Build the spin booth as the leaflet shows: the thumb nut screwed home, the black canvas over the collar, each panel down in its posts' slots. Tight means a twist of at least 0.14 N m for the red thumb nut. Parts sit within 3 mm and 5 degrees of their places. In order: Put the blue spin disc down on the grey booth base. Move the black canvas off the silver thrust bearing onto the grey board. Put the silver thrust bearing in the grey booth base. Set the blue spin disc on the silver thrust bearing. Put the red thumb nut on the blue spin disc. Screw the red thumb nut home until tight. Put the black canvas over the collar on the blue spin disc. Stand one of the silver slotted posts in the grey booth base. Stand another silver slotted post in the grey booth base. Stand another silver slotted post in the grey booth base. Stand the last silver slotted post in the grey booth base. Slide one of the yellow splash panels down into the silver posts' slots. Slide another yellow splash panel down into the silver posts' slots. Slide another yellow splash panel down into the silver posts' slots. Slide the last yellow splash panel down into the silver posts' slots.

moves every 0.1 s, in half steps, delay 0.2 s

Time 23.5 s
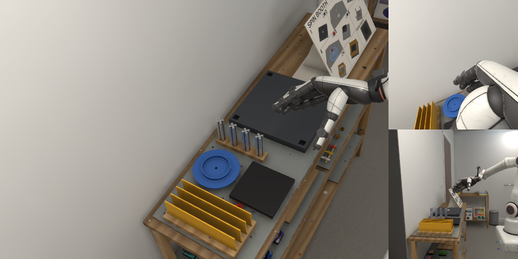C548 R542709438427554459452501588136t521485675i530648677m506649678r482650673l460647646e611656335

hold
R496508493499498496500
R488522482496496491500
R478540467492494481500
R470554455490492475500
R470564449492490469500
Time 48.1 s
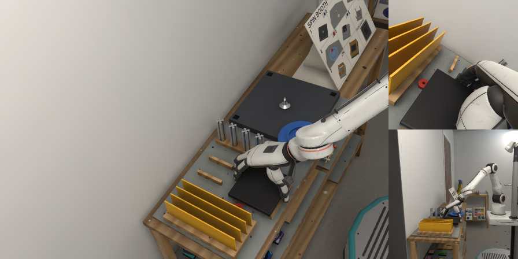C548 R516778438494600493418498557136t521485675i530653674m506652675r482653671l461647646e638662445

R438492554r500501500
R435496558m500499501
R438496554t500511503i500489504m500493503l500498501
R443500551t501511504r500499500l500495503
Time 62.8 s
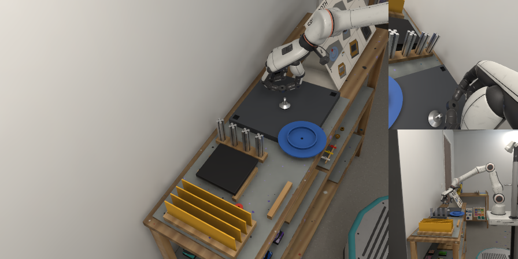C548 R544763526499600500400499509009t524544655i525587656m509563591r486559582l469559574e652659468

hold
hold
hold
hold
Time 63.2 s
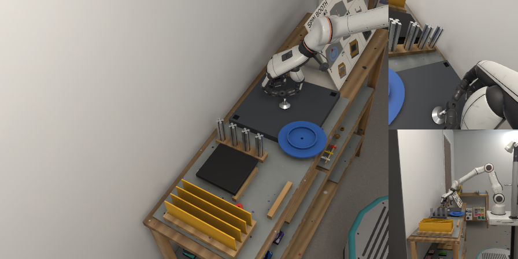C548 R544769526499600500400499508009t524544655i525587656m509563591r486559582l469559574e650659469

hold
hold
R501500498
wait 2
R502496501
R504498499
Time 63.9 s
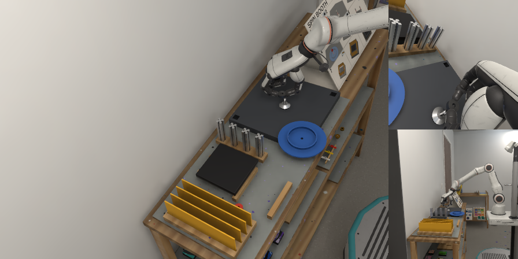C548 R544769526499600500400499508009t524544655i525587656m509563591r486559582l469559574e650659469

R511502497
R519506492498500499500
R514506493
R507508498
R502506501
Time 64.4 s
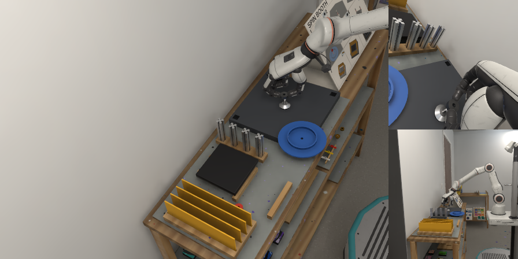C548 R546770525499600499400499509009t524544655i525587656m509563591r486559582l469559574e651659469

R502504501
R502502501
R502502501
hold
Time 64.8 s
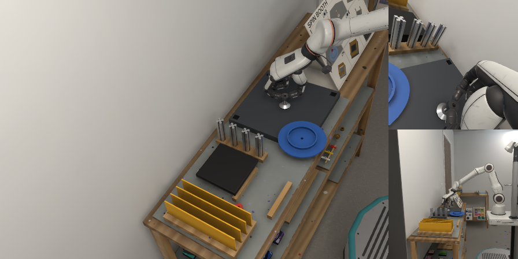C548 R546771525499600499400499509009t524544655i525587656m509563591r486559582l469559574e651659469

R502500499
hold
hold
R500506500
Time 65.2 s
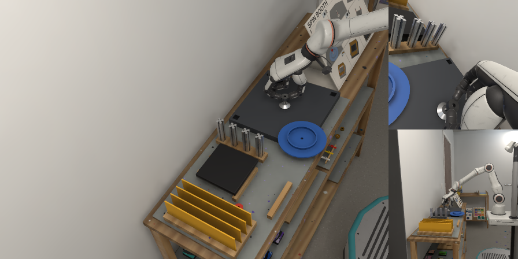C548 R546772525499600499400500509009t524544655i525587656m509563591r486559582l469559574e650659469

R502514501
R502518499
R502516499
R502516499
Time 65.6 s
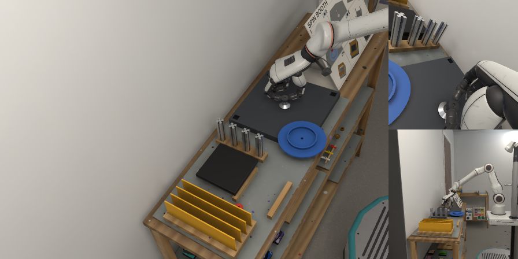C548 R546774525500600499400500508009t524544654i525587656m509563591r486559582l469559574e650660470

R502514501
hold
R502500499
R502498499
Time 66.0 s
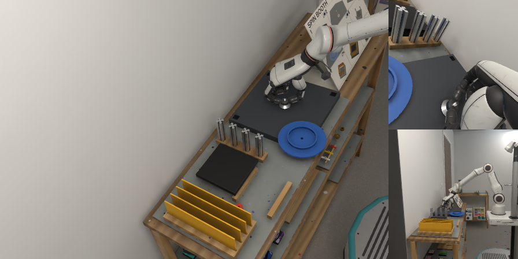C548 R546778525500600499400500509009t524544654i525587656m509563591r486559582l469559574e648660471

hold
Rt501503499i500498500
Rt500501500i500499500
Rt500499500i500501500
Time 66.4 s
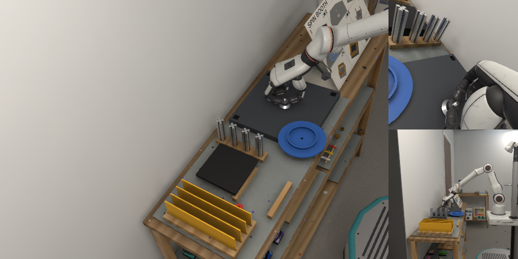C548 R546778525499600499400499508009t524544654i525588656m509563591r486559582l469559574e648660471

Rt500498500
Ri500502499
Rt500497500i500502500
Rt499495500i499506500m500500502r500499502l500499502
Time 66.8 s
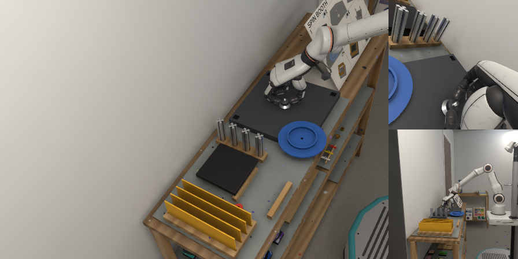C548 R546778525499600499400499508012t524543655i525589656m509563591r486559582l469559574e648660471

Rm500499507r500497504l501498505
Rt500497500m500500509r500496505l500499505
Rt500499500m500500509r500499507l500501504
Rm500500507r500501505l500500504
Rr500501505
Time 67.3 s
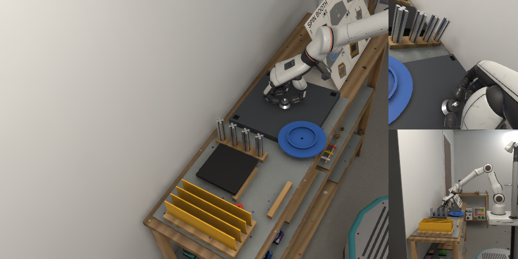C548 R546778525499600499400499508019t524538655i524595657m509562598r486556586l469557578e648660471

R502496501
R502482501m500500501r500500503l501499501
R502464499l501499501
R504450486l501499501
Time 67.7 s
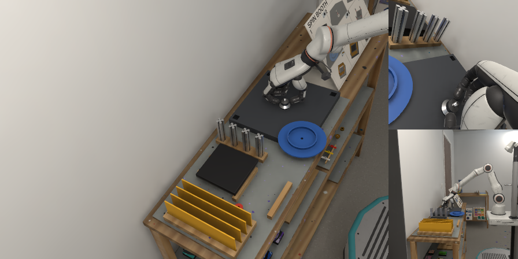C548 R546778525499600499400500508020t524537655i524595657m509562605r486557592l469557582e648660471

R507446473l500499501
R509460467l500499501
R508476471
R505490483498498499500
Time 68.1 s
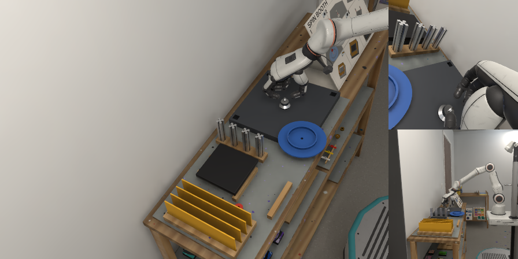C548 R546768522499600500400499509020t524537655i524595657m509562605r486557594l470556584e653658467

hold
hold
R502498501
Ri500501500
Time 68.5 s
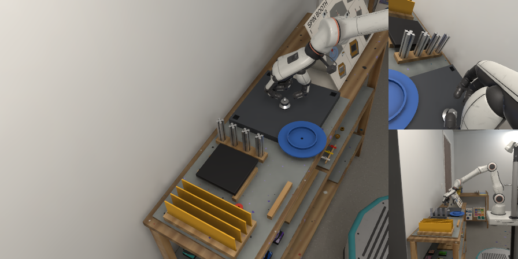C548 R547765518499600499400499508020t524537655i524595657m509562605r486557594l469555584e656657464

Rt500493507i499512504m499501506r500500501
Rt500468518i498533506m498517530r499504520l502497507
Rt498438513i502567499m496563552r496537555l499510542
Rt497425490i502569488m498607538r491592559l491560563
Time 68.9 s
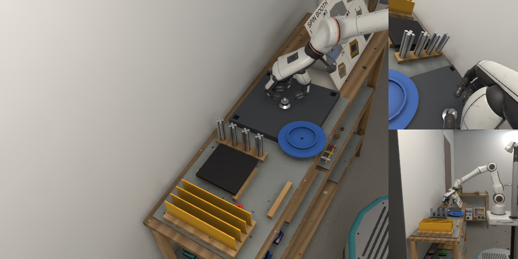C548 R547765518499600499400499508028t524533659i523603659m508562609r486557595l469555585e655657464

Rt495445481i505542489m499596512r497614529l482613533
Rt498472481i506523489m500556492r501584496l487611487
R502498499t501490491m500522492r504537487l493564467
Rt502497495m500511495r501516490l501519480
